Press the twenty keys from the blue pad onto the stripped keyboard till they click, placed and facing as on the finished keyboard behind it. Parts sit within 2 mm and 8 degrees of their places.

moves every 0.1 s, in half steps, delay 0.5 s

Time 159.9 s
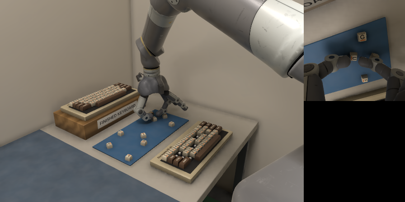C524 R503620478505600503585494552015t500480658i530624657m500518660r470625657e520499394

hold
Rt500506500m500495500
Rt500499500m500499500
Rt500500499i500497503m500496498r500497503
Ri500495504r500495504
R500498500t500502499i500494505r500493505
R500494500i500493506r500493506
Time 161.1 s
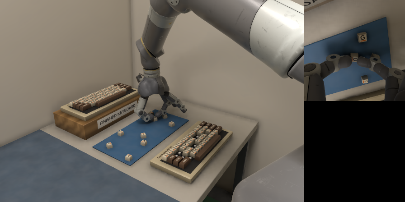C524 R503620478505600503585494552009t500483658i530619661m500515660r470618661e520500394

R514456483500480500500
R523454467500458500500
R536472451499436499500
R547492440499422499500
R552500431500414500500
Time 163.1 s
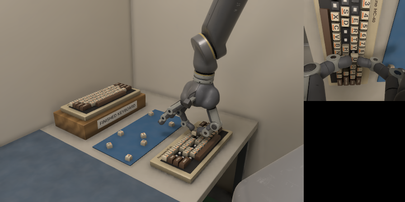C524 R535610435494600505420492560009t500483658i530612666m500515660r470612666e561460379

R500520503
R499512501
hold
hold
Rt500501499m500498499
Rt500500501m500499500
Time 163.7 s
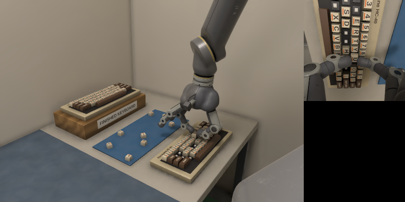C524 R535613435494600505420493560009t500483658i530612666m500515660r470612666e560462381

R500500500t500499500m500501500
R499494501499500499500
R499492501t500499500
Rt500499500i500503498r500504498
Ri500508495r500508495
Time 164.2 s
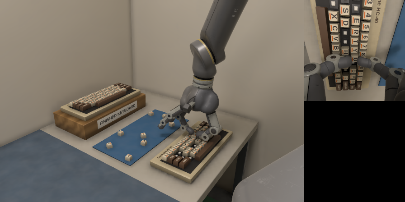C524 R535614435495600505420493560009t500483658i530612666m500516661r470612666e560462382

Ri500509494r500509493
Ri500507494r500507494
Rt500505500i500505496m500494500r500505496
hold
Rt500505500
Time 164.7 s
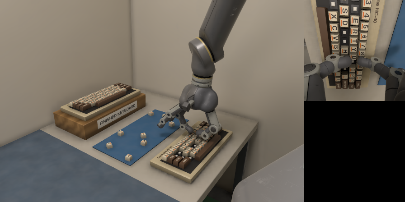C524 R535613436495600504420494560011t500482658i530614665m500516661r470615665e560462382

Rt500504500m500494500
Rt500504500
Rt500504500
R500506500t500500499i500501499m500498498r500499501
R500516500t500501499m500497498r500497502
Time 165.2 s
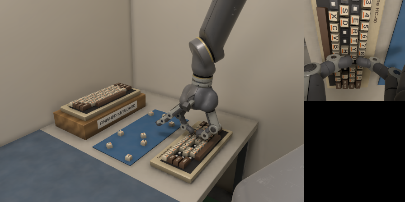C524 R535613436495600504420494560005t500485658i530622660m500513661r470623659e560462382

R500524500i500500499
R500532500r500497502
R500536500i500501499r500499501
R500534500
Rr500499501
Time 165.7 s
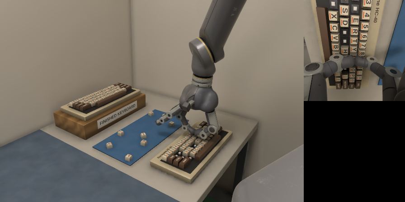C524 R535613436495600504420494560000t500489659i530623659m500509661r470625657e560462382

hold
hold
R499498501t500499503i500504496m500498502
R497466503t500496504i500505496m500503503r500502499
R489458520500502500500t500492502m500508501r500504497
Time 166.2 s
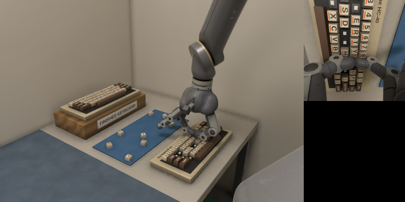C524 R535615436495600504420494560000t500489654i530619662m500509657r470621660e559463383

R480468541500506500500t500492501m500509500r500504497
R465488571500510500500i500505496
R454502591500512500500
R450520599500512500500i500502498
R451536594501512501500
R462540577501510501500
